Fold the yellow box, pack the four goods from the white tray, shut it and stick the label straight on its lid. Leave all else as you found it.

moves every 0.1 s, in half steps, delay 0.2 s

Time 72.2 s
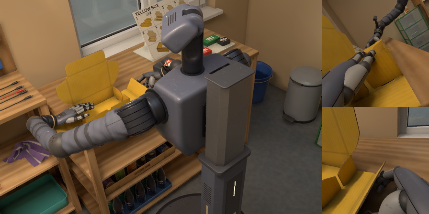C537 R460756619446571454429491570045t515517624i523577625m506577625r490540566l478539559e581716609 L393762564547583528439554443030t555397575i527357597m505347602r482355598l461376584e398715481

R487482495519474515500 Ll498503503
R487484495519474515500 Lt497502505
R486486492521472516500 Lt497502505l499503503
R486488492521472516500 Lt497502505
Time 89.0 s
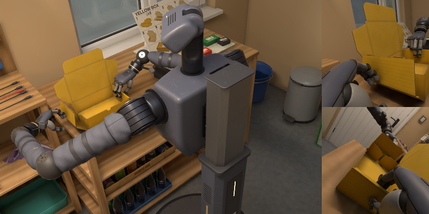C537 R437752604474595482428468438004t517541620i522560624m506560623r489544557l478542551e540718609 L376747553553573543505548412045t515483624i523422625m506423625r490460566l479461560e397709453

L511492520518528517500i501499501
L513494520518528517500
L515496522516528517500
L517498523516528517500
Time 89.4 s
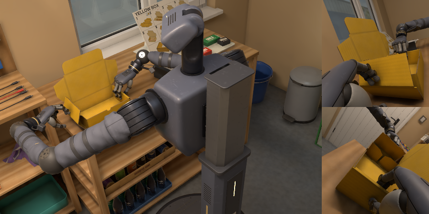C537 R437752604474595482428469438004t517541620i522560624m506560623r489544557l478542551e540717609 L378744556552575542480558421045t515483624i524423625m506423625r490460566l479461560e397712461

L518500525516528517500
L521502528514528516500
L527502532514526518500i500500499
L529504532510520515500
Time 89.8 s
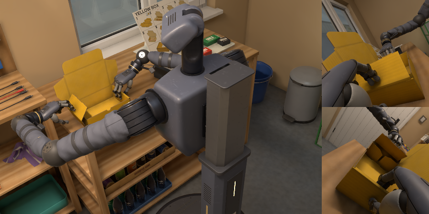C537 R437752604474595482428469438004t517541620i522560624m506560623r489544557l478542551e540717609 L383743560551576542456564437046t515483624i524422626m506423625r490460566l479461560e397712471

L527506530506514510500
L524508527500508506500i500501500
L524510527497502505500m500498501
L517508521m500498501
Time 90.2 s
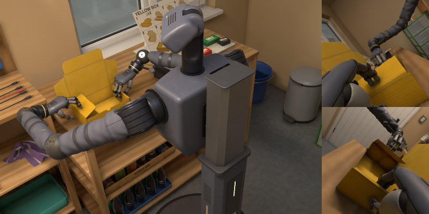C537 R437752604474595482428469438004t517541620i522560624m506560623r489544557l478542551e540717609 L389743566549577540441563450045t515483624i524422625m506425625r490460566l479461560e397713478

hold
Lm500499500
hold
hold
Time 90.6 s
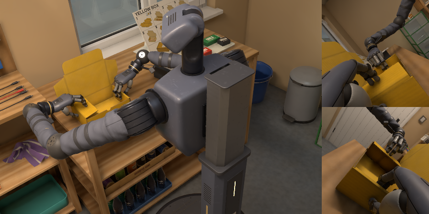C537 R437752604474595482428468438004t517541620i522560624m506560623r489544557l478542551e540717609 L393743569547579539438561450045t515483624i524423625m506423625r490460566l479461560e398714479

L497510503498500501500t500498500i500502500m500499500
L497514503495500503500t500495500i500505500
L497516503495500505500t500495500i499500500
L495516503495500505500t500494499i499504499m500503499
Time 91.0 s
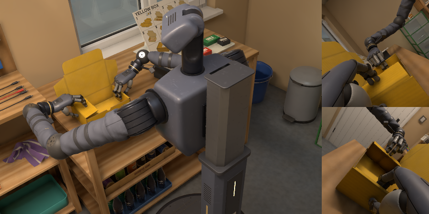C537 R437752604474595482428468438004t517541620i522560624m506560623r489544557l478542551e540717609 L393743569547580539438561450046t515483624i524423625m506422625r490460566l479461560e398714479

L495514503495500505500i499505499m500504499r500500498l500500498
L495514503495500505500t501496499i500506499m500505499
L495514503i500506500r500499498
L495514503497500503500l501499499
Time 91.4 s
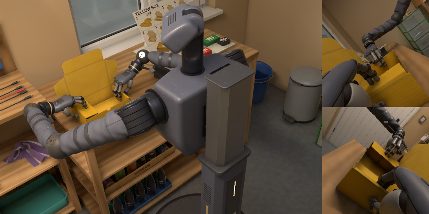C537 R437752604474595482428468438004t517541620i522560624m506560623r489544557l478542551e540717609 L393745569544582536436557448041t515478624i524424625m506422625r490460566l479461560e397713479

L495514503495500505500t500497500m500503500r500500499
L495514503494500507500i499505499
L497514503494500507500t500497500i499505499m500502500
L497512503494500507500t500497500i499505499m500503500e495490497
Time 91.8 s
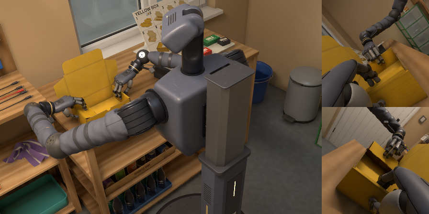C537 R437752604474595482428468438004t517541620i522560624m506560623r489544557l478542551e540718609 L392747568541585534434553446035t515476623i524427625m506426624r490459563l479460557e397713479

L495510503494500507500
L495510503494500507500t500497500i500504500
L495510503492500508500i500504500m500502500
L493508502492500508500t500497500i500504500m500502500
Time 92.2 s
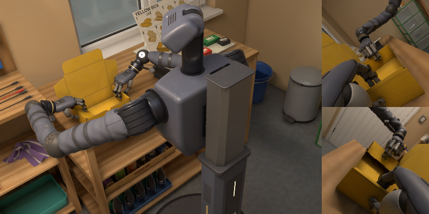C537 R437752604474595482428468438004t517541620i522560624m506560623r489544557l478542551e540717609 L392748568536588530432547445030t515474624i523429625m506428624r490460563l479460557e396711478

L493508502494500507500i500505500m500503500
L495508503494500507500t499497500
L496510501495500505500i500505499m500503499
L494510500495498505500t499496499l500500499
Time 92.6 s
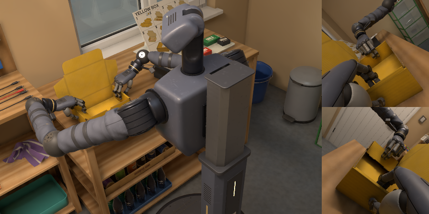C537 R437752604474595482428468438004t517541620i522560624m506560623r489544557l478542551e540717609 L392749568532591526429541443027t515472624i524431625m506430625r490460563l479460557e396709478

Lt500495499i499507499m500505499r500500499
L494508500497500503500t500494499i499507499
Lt500494499i499508499m500505499l500500499
Lt501493498i499509498m500506498r499499499
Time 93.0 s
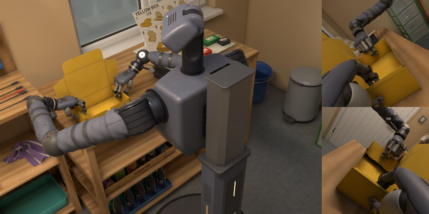C537 R437752604474595482428468438004t517541620i522560624m506560623r489544557l478542551e540718609 L392749568528593524428537441022t515469624i524432625m506432624r490460563l479460557e395709477

Lt501492498i499509498m499507498
Lt501491498i499509497r500499499l500500499
Lt501490497i499510497m500507498r500500499
Lt501489497i499511497m500508498
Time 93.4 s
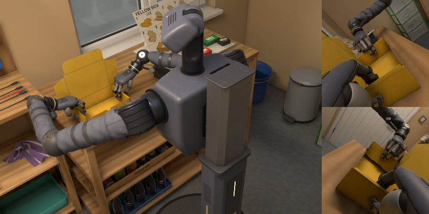C537 R437752604474595482428468438004t517541620i522560624m506560623r489544557l478542551e540718609 L391750568527594523427535441016t515466623i524435625m506435624r490459562l479460556e395709477

Lt501488496m500508497r500500499
Lt501487496i498512497m499508497l500500499
Lt501486495i498512496m499509496r500499499
Lt502485495
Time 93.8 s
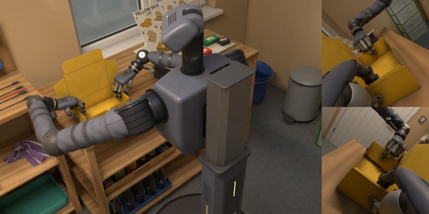C537 R437752604474595482428468438004t517541620i522560624m506560623r489544557l478542551e540718609 L391750568527594523427535441015t515466623i524436625m506436625r490459561l478460555e395709477

Lt502484494i498513495m500510496r500500499l501499499
hold
L493508502t502482493i498514495r500500499
L493516502t502481493m499511495l500500499
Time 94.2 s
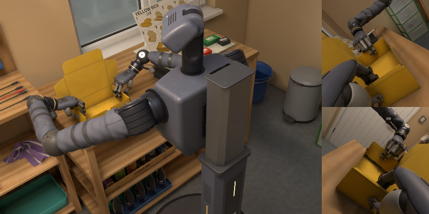C537 R437752604474595482428468438004t517541620i522560624m506560623r489544557l478542551e540718609 L391750568527594523427535441014t515465623i524436625m506436624r490458560l478460554e395709477

L495526503
L495534503498500501500t502481493i498516495m499512495r500499498
L495542503t502480492i498516494m500513494l500499499
L497548503495500503500t503478491i498514495m500512496
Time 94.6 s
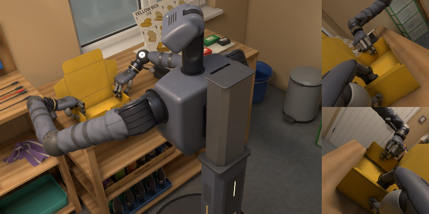C537 R437752604474595482428468438004t516541620i522560624m506560623r489544557l478542551e540717609 L391750567527593523427536441012t515464622i524437625m506436624r490458559l478459553e395709478

L501554504493500502500t503479491i497514495r500500499
L501562504491500504500
L502566507489500503500
L502568507487500503500
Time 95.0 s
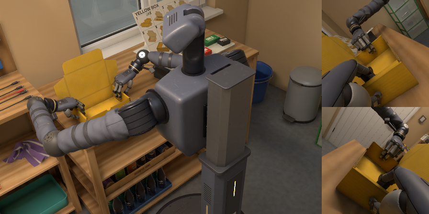C537 R437752604474595482428468438004t516541620i522560624m506560623r489544557l478542551e539717609 L391751567525594523427534441007t515460621i524438625m506438624r490457558l478458552e396709478

R498534499 L504570509485500502500t503482493r500500498l500500499
L504568509485498502500
L504566507485498500500
hold
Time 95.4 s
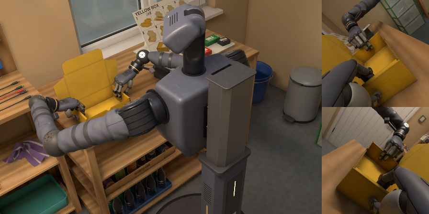C537 R437752604474595482428468438004t516541620i522560624m506560623r489544557l478542551e539718609 L390753567519596521424528441004t516459621i523441624m506440623r490456558l478458552e395709478

L503566505
hold
hold
R498526501 L498550506490500497500
R499518502497500497500 L497534505494500498500
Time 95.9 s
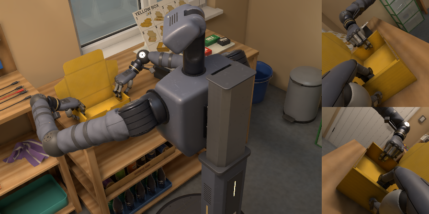C537 R437752604474595482428468438004t516542620i522560624m506560623r489544557l478542551e539718609 L390753567516597521424525440004t516460621i523441624m506441623r490455557l478458551e395708477

R499506502498500499500 L495518505496498499500e499498498
R500496506500500500500 L494502507498498499500e497490497
R508492519 L506496516499496498500
R516488533498496499500 L520494526501494498500
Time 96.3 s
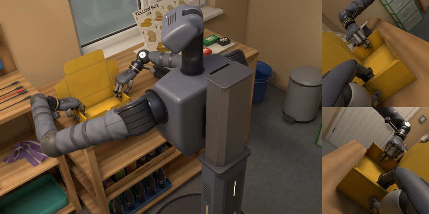C537 R438752604474595482428469438004t516542620i522561624m506560624r489544557l478542551e541718609 L390752568514597521424524440004t516459621i523440624m506439624r490456557l478458551e395708476

R528490551498492499500 L538494537500490500500
R536496567500490500500e497476512 L551496551500488500500
R541500581500488500500e493472513 L558498561500488500500t503480491i498514495m499513494r500501499
R542500585499486502500e481472509 L562500564500488500500
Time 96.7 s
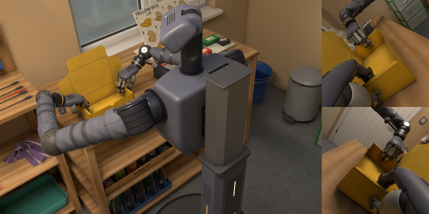C537 R441750610475595481430469436004t517542620i522561625m506561624r489544556l478542551e541716610 L394751573514597521426524437004t515458621i523440624m506439624r490456557l478458551e395708477

R538502576499488502500e473472507 L557502558500488500500
R535506565500490500500 L549504550502488501500
R527510546501492498500 L538510537502492501500
R517512531501494498500 L525516523500494500500
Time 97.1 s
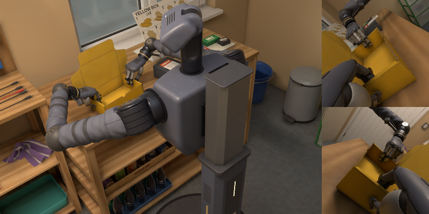C537 R451750630476595478437468429004t517542620i522561625m506561624r489544556l478542551e538709613 L408751588512597521433524430004t515459621i523440625m505439624r490457556l478458551e396709484

R508510517 L513510512
hold
Rt501515493 L502510501
hold
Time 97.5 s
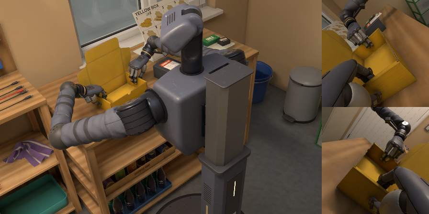C537 R454752635477595478439468427004t517542620i522561625m506561624r489543556l478542551e532706612 L413752592511597522436524427004t515459621i523441625m505439624r490457556l478458551e398710488

hold
Lt505479490
Rt500508497i500494498m500495498 L500510500t502489496i499507498m500506498
Rt500499500i500499500m500499500 L498510501t499500500i500501500m500501500
Rt500498500i500501500m500501500 L495508503t500502500i500499500m500499500
Rt500497500i500502500m500502500 Lt500503500i500497500m500497500
R499498502t500497500i500503499m500504499 L493502502t500503500i500496500m500496500
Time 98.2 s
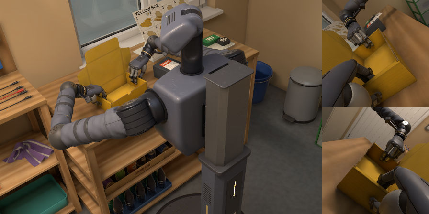C537 R454752635478595478439469427005t516542620i523562625m506562624r489543556l478542551e532706612 L413752592511597523436524427005t515459622i523440625m505439625r490457556l478458551e398711488

R499490502t500489502i500508500m500508500r500499502l500499501 L494494500t500509501i500493500m500494500r500501502l500501501
R499470502t499478503i500519500m500516500r501496504l501498505 L496474501t500511502r500504504l501503503
R500442500t499471503i500524500m500522501r500499503l501499503 L500446500t500509502i501496500m501497500r500502506l500501504e488472499
R502428499t499477502i501515500r500497504l501498503 L501430498t500506501r500501504l501501503e485464496
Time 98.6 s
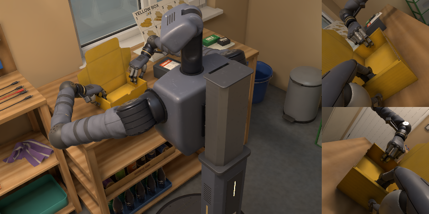C537 R454751636478595478439469427016t516536621i523567625m506567624r489543557l478542551e533705613 L412752593511597522436524427015t515465622i523435625m505434625r490457557l478459551e398710488

R506428493500502500500r500500505l501498503 L500430494m501499501r500500502l500499504
R519442484501506498500t500495500r500500505 L497446479r500500502
R540464465501510496500t500498500 L498464454498504499500r500500502l500500503
R559480449503512495500r500500502l500500501e609518512 L497476431496504499500r500500502
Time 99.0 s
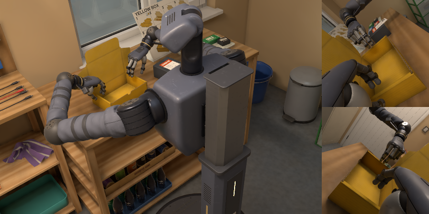C537 R455739635478595478439469427065t515508624i523588625m506587625r490540561l479539555e537702615 L412741592511597522436524427028t515474624i524431625m506431625r490460562l478461555e395704488

R570482440504516493500l500500501e618510506 L498482415496504501500t500501501r500500502
R576484433504518493500e618504498 L496488406494504500500r500500502
R577486429504518493500l500501501e616496491 L494488403494506498500l501500501
R576486431502518492500 L494488405494506500500
